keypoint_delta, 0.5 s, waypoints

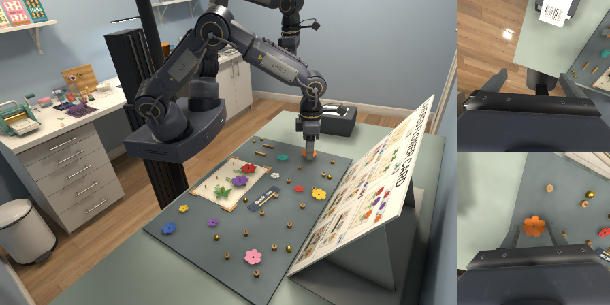R 208 485 732, 0 100 0, -20 0 -98, 61. L 211 294 1045, 0 100 0, -36 0 -93, 110. Base. Camera 522, -7 53 84, 99 13 0

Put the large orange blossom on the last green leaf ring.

R499502500499500486505500513 L500500500500500500500500500 B500500500
